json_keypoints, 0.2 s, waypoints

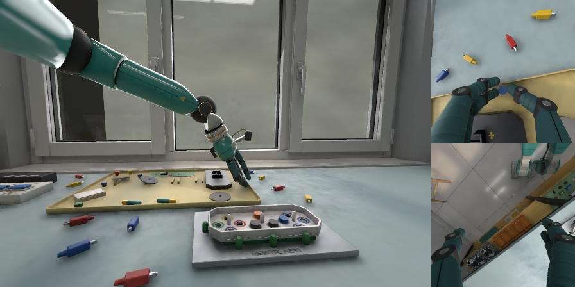R 347 -270 237, 0 0 -100, 0 100 0, 126, tips 0 -75 146, 12 74 147, -12 74 147. L 618 261 25, 42 -31 -85, -86 -43 -26, 11, tips 0 15 145, 12 -14 147, -12 -14 147. Base. Head 34 6. Camera 163 52 181, 82 56 -10, 56 -83 0
{"right": {"points": [346.5, -269.7, 356.8, 346.7, -342.8, 236.9, 346.7, -196.7, 236.8], "thumb": [0.0, -74.9, 145.6], "index": [11.5, 73.6, 146.7], "middle": [-11.5, 73.6, 146.7]}, "left": {"points": [567.5, 298.6, 127.5, 604.0, 254.1, 21.0, 631.1, 267.6, 29.3], "thumb": [0.0, 14.8, 145.1], "index": [11.5, -13.6, 146.6], "middle": [-11.5, -13.9, 146.9]}, "base": [0.0, 0.0, 0.000], "head": [0.598, 0.099]}

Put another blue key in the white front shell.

{"right": {"points": [346.4, -269.8, 356.9, 346.7, -342.9, 237.0, 346.8, -196.8, 236.9]}, "left": {"points": [567.7, 299.2, 127.9, 608.0, 256.3, 22.8, 625.4, 264.8, 27.9], "thumb": [0.0, 11.0, 143.7], "index": [11.5, -11.1, 145.6], "middle": [-11.5, -9.9, 145.9]}, "base": [0.4, -0.2, 0.001]}
